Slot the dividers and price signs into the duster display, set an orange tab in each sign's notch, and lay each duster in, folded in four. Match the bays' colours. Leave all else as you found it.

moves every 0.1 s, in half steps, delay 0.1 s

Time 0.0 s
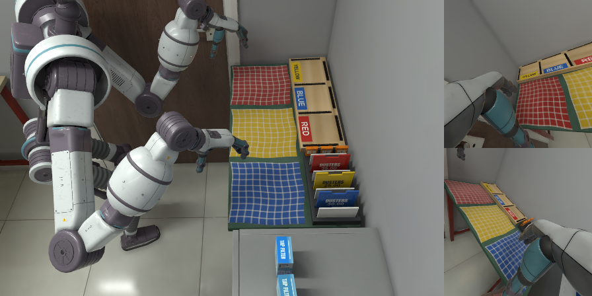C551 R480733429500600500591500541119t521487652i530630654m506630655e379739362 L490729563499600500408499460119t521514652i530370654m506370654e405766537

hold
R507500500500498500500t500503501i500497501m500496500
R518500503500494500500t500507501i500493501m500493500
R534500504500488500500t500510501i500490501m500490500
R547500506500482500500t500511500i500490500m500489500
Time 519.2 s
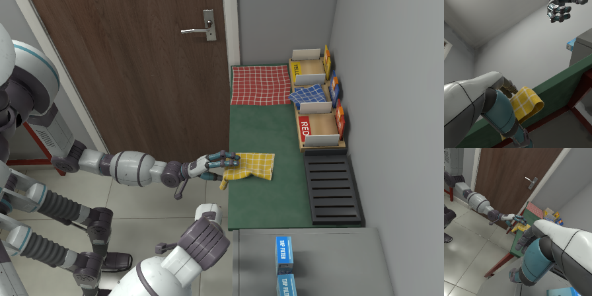C551 R474731362500600499508501600048t521524653i530592655m506593654e391714276 L488786455597522491478598502112t521509653i530376655m505376655e320791488

L504500501
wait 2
Lt500499500i500501500m500501500
L497500500t500496500i500505500m500505500
L497498500502500501500t500493500i500508500m500508500
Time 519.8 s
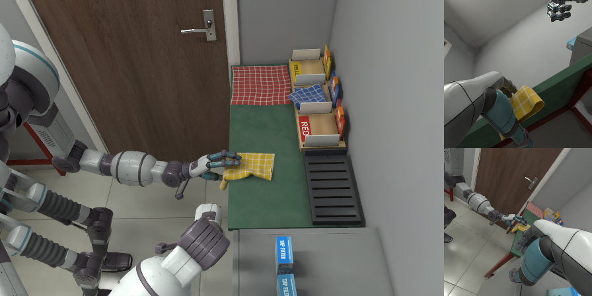C551 R474731362500600499508501600048t521524653i530592655m506593654e391714276 L488786455597522491478598502111t521508653i530376655m505376655e321791488

Lt500490500i500510500m500510500
L500498500t500490500i500510500m500511500
L500498500t500490500i500510500m500511500
Lt500490500i500511500m500511500
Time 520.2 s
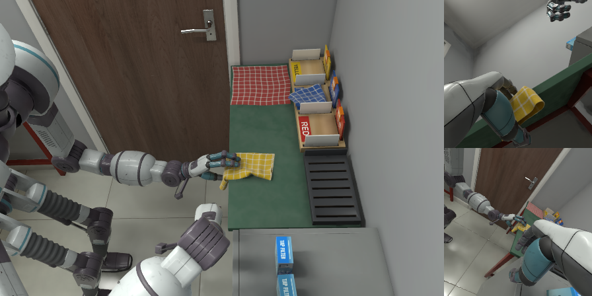C551 R474731362500600499508501600048t521524653i530592655m506593654e391714276 L488786455597523491477597503089t521498654i530388655m505387655e320791488

L500498500t500490500i500511500m500511500
L500496500t500491500i500511500m500511500
L499496502t500491500i500511500m500511500
L497496500t500491500i500511500m500511500
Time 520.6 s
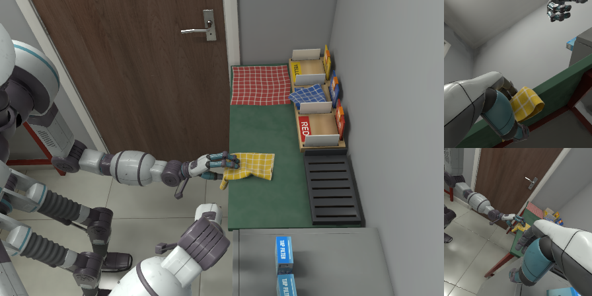C551 R474731362500600499508501600048t521524653i530592655m506593654e391714276 L488785455597523491477597503064t521486654i530402655m506401655e320791488

L497496500t500491500i500511500m500511500
L497498500t500490499i500512499m500512499
L497500500t500490500i500514500m500502499
L493500500t500489500i500502499
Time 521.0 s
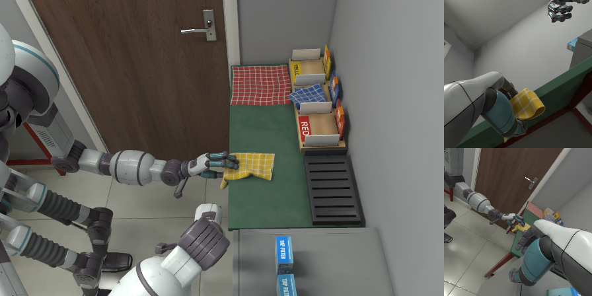C551 R474731362500600499508501600048t521524653i530592655m506593654e391714276 L488784455597522491478597503043t521475653i530411655m505411656e320791488

L490500500t500490500
L490498500t500498499i500511497m500506499
L490494500t501492497i499517497m501509498
L490494500t502485494i499521495m501511497
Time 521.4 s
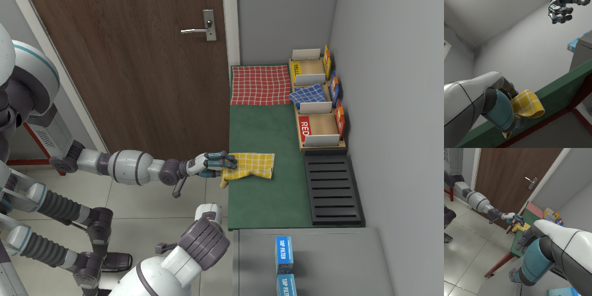C551 R474731362500600499508501600048t521524653i530592655m506593654e391714276 L486783455597523491478597503030t521464653i530414655m505412655e318791488

L489498502t502483495i499520495m500509498
L484496501t502483495
L479494502t502482495i500519495
L474494501t502480494i500519494m501507498
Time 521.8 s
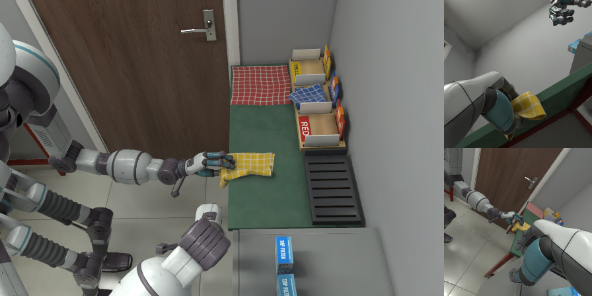C551 R474731362500600499508501600048t521524653i530592655m506593654e391714276 L485782455597522491478597503024t522464652i529420655m506420654e317790488

L473492500t502479494i500520494m501508498
L473490500t502478494
L479492502t501484496i500516495
L484496501i500511497m500503500
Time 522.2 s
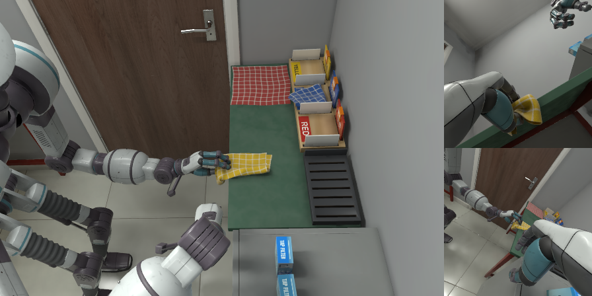C551 R474731363500600499507501600048t521524653i530592655m506593654e391714276 L481780455597522491478597502004t523452650i530429653m506426652e313790488

L489496502t500499500i499508498m500501500
L490494500t499502501i499504499m500500501
L487494501t499503501i500503499
L487492501t499504502i500502500
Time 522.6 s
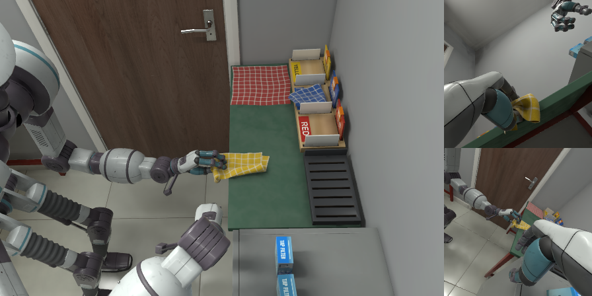C551 R474731362500600499507501600048t521524653i530592655m506593654e391714276 L478779456597523491477597503001t522451650i529432653m506428652e310789488

L490490500t500504502i500500501m500499501
L490490500t500504501
L490492500m500500501
L490492500
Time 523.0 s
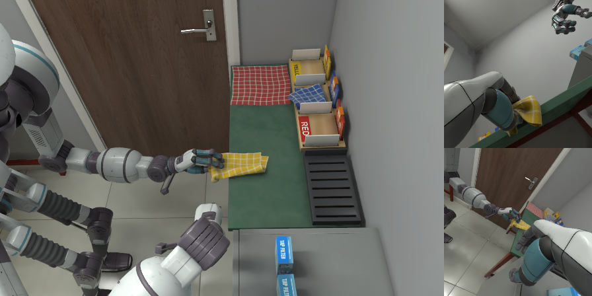C551 R474731362500600499508501600048t521524653i530592655m506593654e391714276 L476777456597523491477597503006t522456652i530433654m506427654e307789488

L490492500
L493494500t500501501
L494496501
L496496499
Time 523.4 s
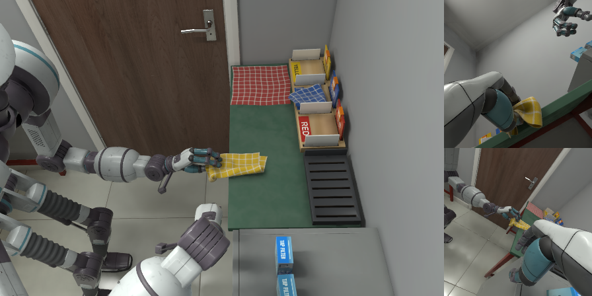C551 R474731362500600499507501600048t521524653i530592655m506593654e391714276 L474776456597523491477597503008t522458652i530433654m506427654e305788488

L496496499
hold
hold
hold
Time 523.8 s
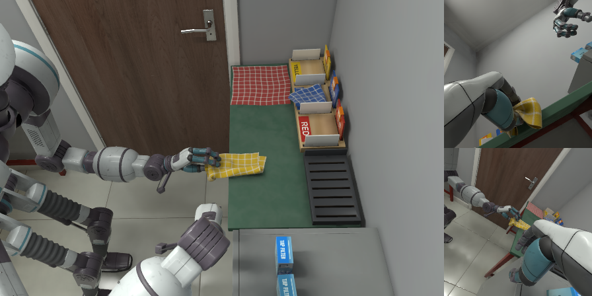C551 R474731362500600499508501600048t521524653i530592655m506593654e391714276 L473775456597523491477597503008t521459653i530433654m506427654e304788488

R503500510500504500500t500504500i500496500m500497500
R509500521500510500500t500503500i500498500m499500500
R513502536500516500500t501510499i500493499m500497500
R517504549500520500500t500502500i500499500m500498500
R520504561500524500500t500504499i500496499m500498500e524506522
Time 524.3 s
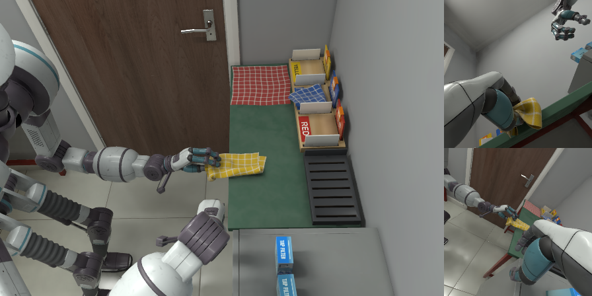C551 R476731367500600499514501599042t521528653i530589655m506591654e393715278 L473775456597523491477597503008t521459653i530433654m506427654e304788488

R524504566501528498500t500497500i500501500m500499500e529506525
R525504569501530498500i500501500m500499500e529510528
R523506571501530498500e533514533
R526502570501530498500e533512536
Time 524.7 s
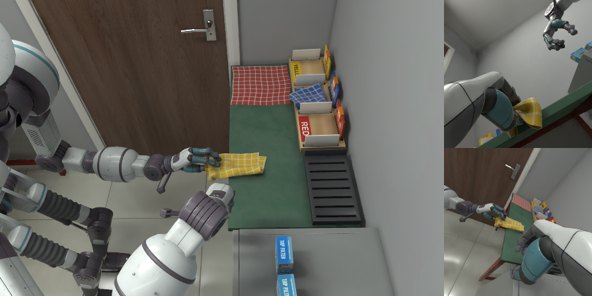C551 R480733380499600499534501594039t522529653i530587654m506589654e399717283 L473775456597523491477597503008t521459653i530433654m506427654e304788488

R526504570501530498500e534512539
R526504570502530497500
R523510571501528498500
R525512569501528498500
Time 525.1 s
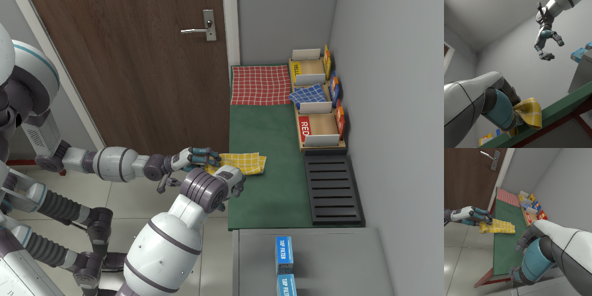C551 R486733396499600500554501584040t522528653i530588654m506588654e407719292 L473775456597523491477597503008t521459653i530433654m506427654e304788488

R525514569501530498500
R523516571500530497500
R523520571500530497500
R525520569501530498500
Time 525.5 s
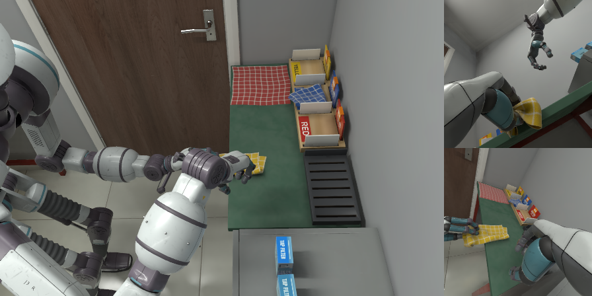C551 R491736410499600500571501571040t522528653i530588654m506588654e415723304 L473775456597523491477597503008t521459653i530433654m506427654e304788488

R525522569501530498500
R523520571500530497500
R523520571498530499500e532510569
R523520571498530499500e531506571
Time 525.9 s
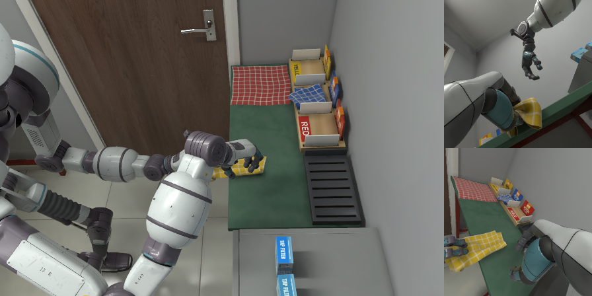C551 R496741425499600501585500553040t522528653i530588654m506588654e421727318 L473775456597523491477597503008t521459653i530433654m506427654e304788488

R525520569500530497500
R523522568500528497500
R523524568498528499500
R521530564498528499500
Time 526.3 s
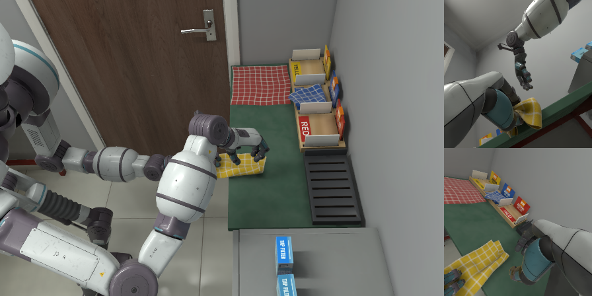C551 R501745440499600501594501534040t522528653i530588654m506588654e427729334 L473775456597523491477597503008t521459653i530433654m506427654e304788488

R519538560500528497500
R516548550500526497500e506516561
R513554541498524499500e502516553
R510556531500520500500e496518544
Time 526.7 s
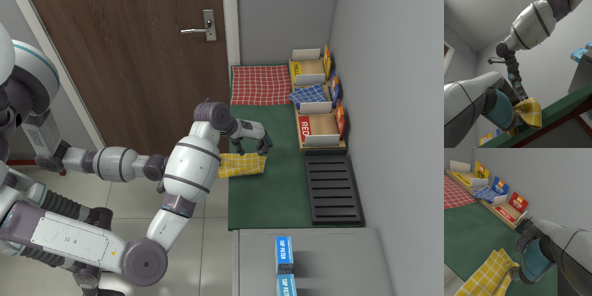C551 R505753453499600500599500514040t522528653i530588654m506588654e430732350 L473775456597523491477597503008t521459653i530433654m506427654e304788488

R509552526501516498500
R506542519500512497500
R504530512498508499500
R501514506
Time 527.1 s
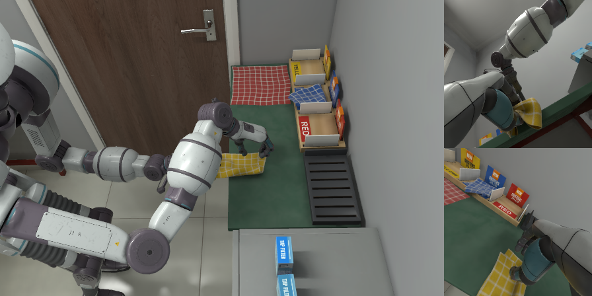C551 R507764459500600500600500501040t522528653i530588654m506588654e429736358 L473775456597523491477597503008t521459653i530433654m506427654e304788488

hold
R500500500
hold
hold
R500502500
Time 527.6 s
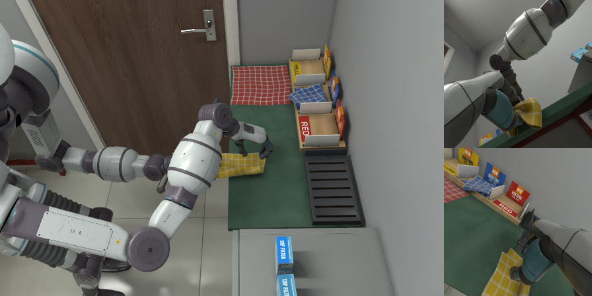C551 R507766460500600500600500500040t522528653i530588654m506588654e429736359 L473775456597523491477597503008t521459653i530433654m506427654e304788488

R500506500
R501512498501502498500
R503514500
R503518500
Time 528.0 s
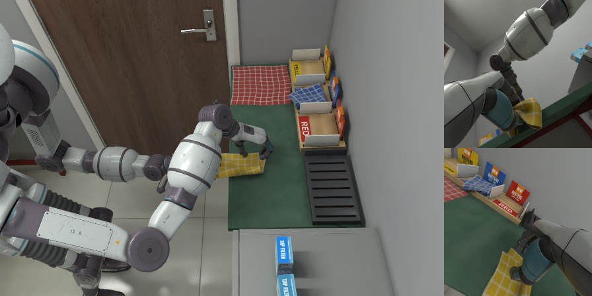C551 R508767460500600500600500499040t522528653i530588654m506588654e428737359 L473775456597523491477597503008t521459653i530433654m506427654e304788488

R503520500
R503520500500500497500
R503516500
R500512500
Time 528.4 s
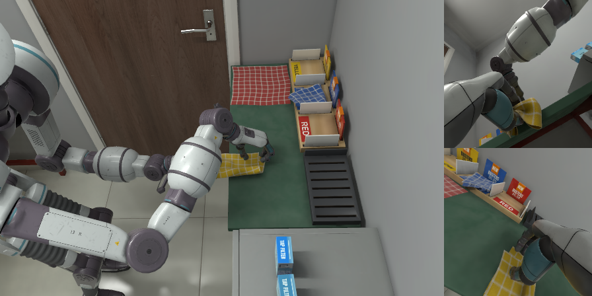C551 R508771460502600500600498499040t522528653i530588654m506588654e427739359 L473775456597523491477597503008t521459653i530433654m506427654e304788488

R500508500
hold
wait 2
R500502500
R500504500
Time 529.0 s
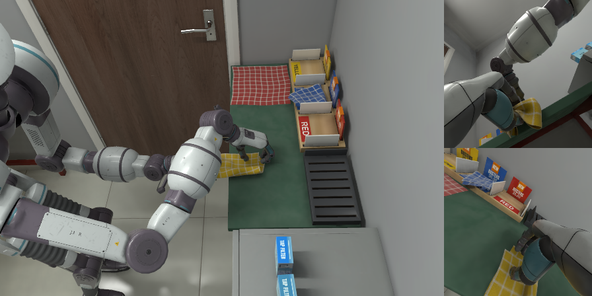C551 R508773460502600500600498499040t522528653i530588654m506588654e426739359 L473775456597523491477597503008t521459653i530433654m506427654e304788488

R500506500
R500506500
R500506500
R500506500
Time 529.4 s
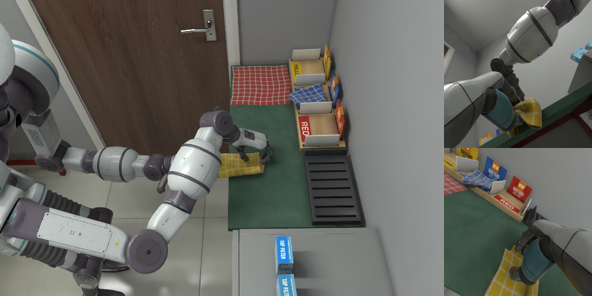C551 R508774460502600500600498499040t522528653i530588654m506588654e426740359 L473775456597523491477597503008t521459653i530433654m506427654e304788488

R500508500
hold
hold
Rt500499501
hold
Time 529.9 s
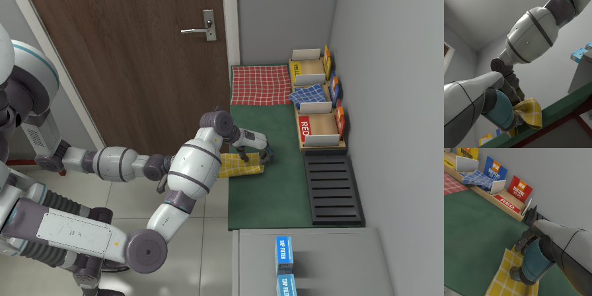C551 R508774460501600500600499499040t521528653i530588654m506588654e426740359 L473775456597523491478597503008t521459653i530433654m506427654e304788488

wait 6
R500508500499500502500
Rt500498500
R501506498500498503500
R501506498499498504500
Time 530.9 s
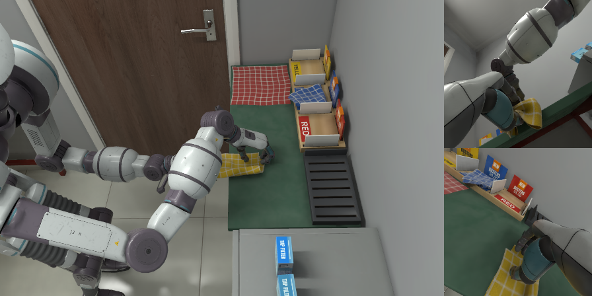C551 R508774460500600500600500499039t521528653i530588654m506588654e426740360 L473775456597523491478597503008t521459653i530433654m506427654e304788488

R501506498499500504500
hold
R500508500t499498501
hold
Rm500500501
